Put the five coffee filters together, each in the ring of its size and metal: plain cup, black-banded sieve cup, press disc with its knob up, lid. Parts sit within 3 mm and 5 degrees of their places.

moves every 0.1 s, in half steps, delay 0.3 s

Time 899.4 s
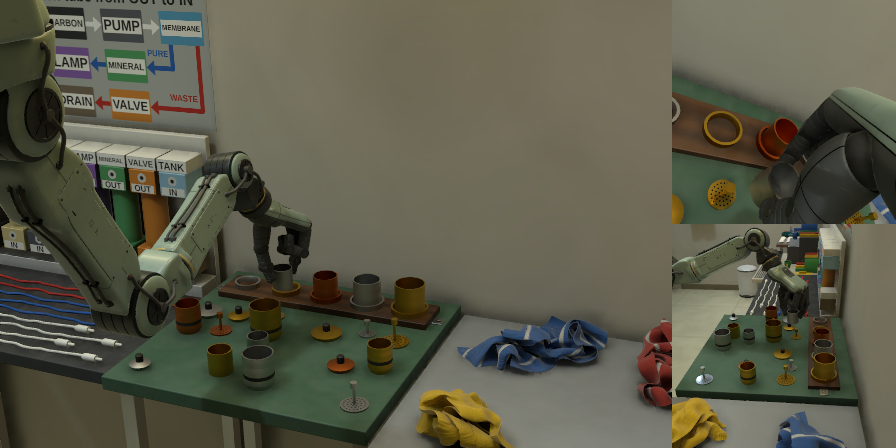C521 R463699708500600499571501570020t519528649i520581650m508554576r487551567e415666608

R449510589503486501500
R453520582503486501500
R464530564503488501500
R476538543503492501500
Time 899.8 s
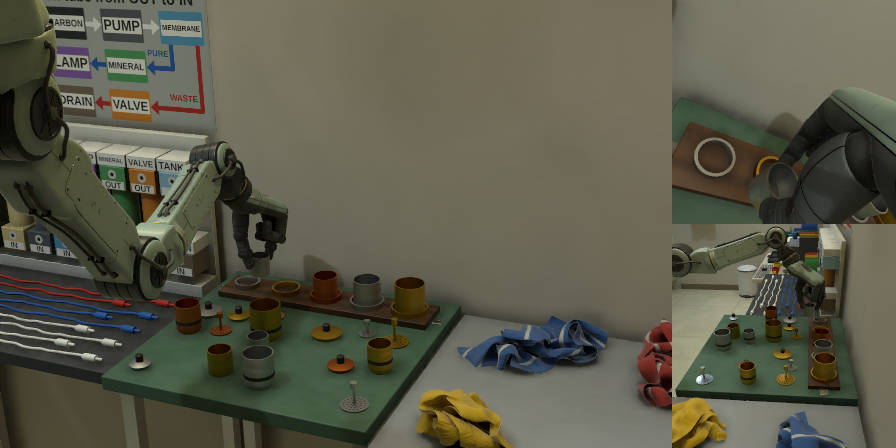C521 R451701729500600499563501578020t519528649i520581650m508554576r487551567e413657621

R490534520502496499500
R498522505502498499500
R502512499
R502504499
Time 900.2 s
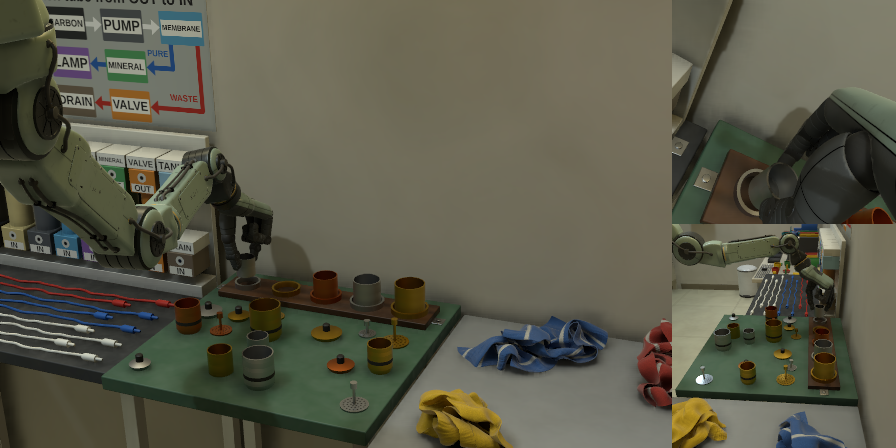C521 R445708739500600499558501582020t519528649i520581650m508554576r487551567e412650629

hold
hold
R503502501
R505504502
R505508502
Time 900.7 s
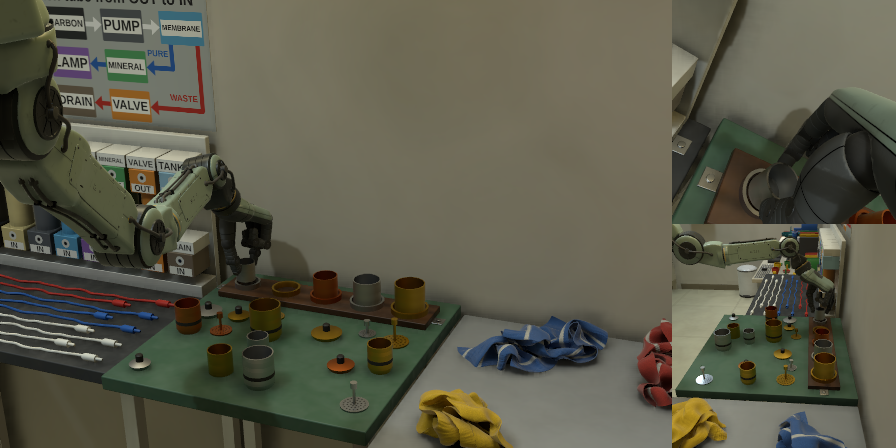C521 R445710740500600500557500582020t519528649i520581650m508554576r487551567e412650629

R503512501
R500514500
R499512498t502513497
R499506498
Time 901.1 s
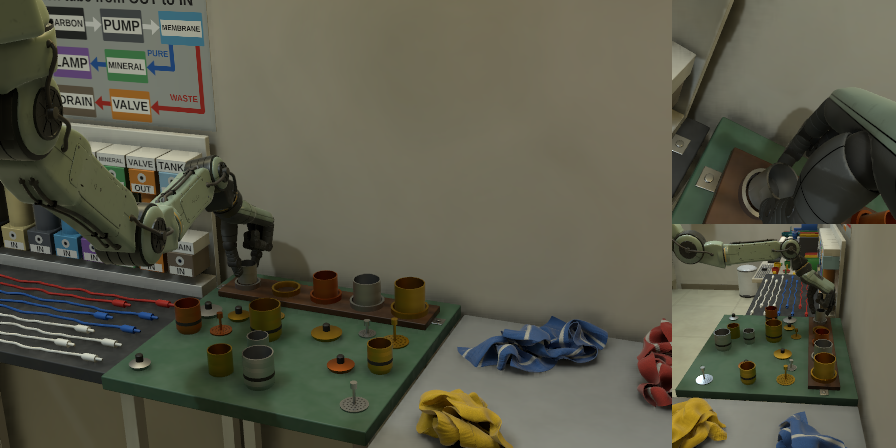C521 R446712740500600500557500582020t519528649i520581650m508554576r487551567e412649629

hold
R500500500
hold
Rt501510498i501490498
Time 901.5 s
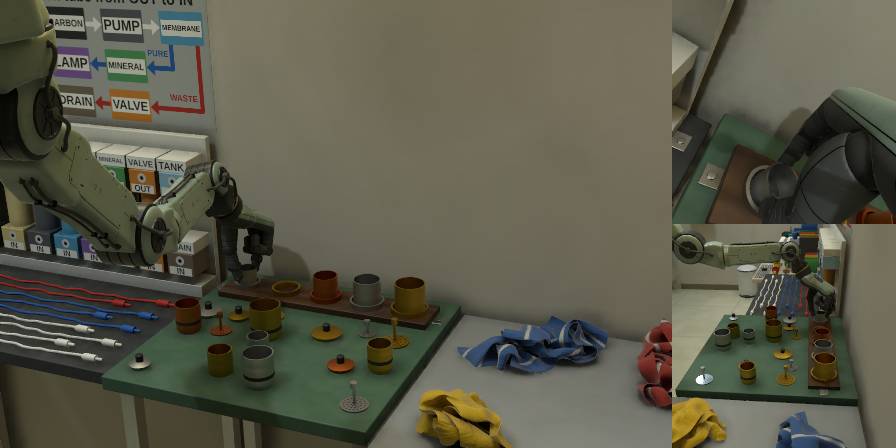C521 R446713740500600500557500582020t520528649i520581650m508554576r487551567e412650629

R500500500t500503499i500497499
R500502500t500499500i500501500
hold
Ri500501500
